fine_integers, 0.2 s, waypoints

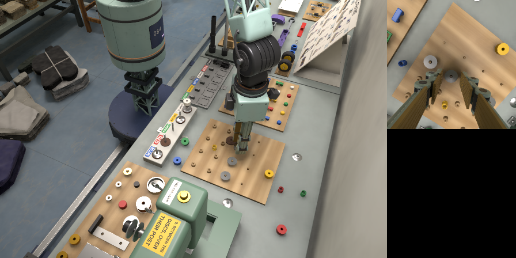R 705 -465 830, 0 0 -100, 46 -89 0, 42. Base. Camera 817 -1062 1590, -27 59 -76, 91 42 0
70466,-46542,83035,30479,7485,-10,4182,0,0,0

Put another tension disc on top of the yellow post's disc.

70406,-46522,82117,30339,8016,10,4181,-2,-1,-1
